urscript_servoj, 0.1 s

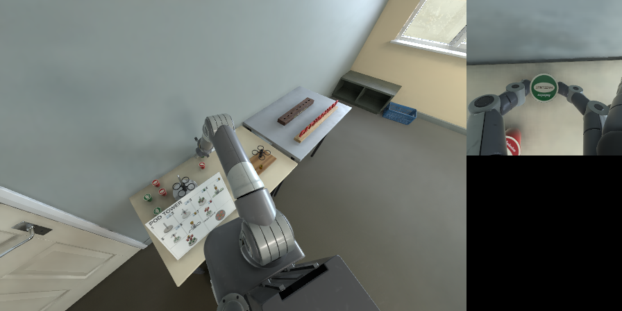R joints 2 73 5 76 64 1 10, 821 30 865, 51 7 -86, 23 -97 5, 36, tips 0 -32 175, 30 122 159, 0 28 177, -30 121 160. Torso joints 956. Base. Camera 9 126 1818, 57 -26 -78, -41 -91 0
servoj([0.0403, 1.2745, 0.0839, 1.3248, 1.1120, 0.0172, 0.1709])
rq_move(194)
set_thumb([0.000, -0.032, 0.175])
set_index([0.030, 0.122, 0.159])
set_middle([0.000, 0.028, 0.177])
set_ring([-0.030, 0.121, 0.160])
set_torso([0.956])
set_base([0.000, 0.000, 0.0000])

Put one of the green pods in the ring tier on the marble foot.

servoj([0.0411, 1.2742, 0.0846, 1.3253, 1.1117, 0.0168, 0.1705])
rq_move(221)
set_thumb([0.000, -0.023, 0.173])
set_index([0.030, 0.114, 0.166])
set_middle([0.000, 0.015, 0.174])
set_ring([-0.030, 0.113, 0.166])
set_base([0.000, 0.000, -0.0003])
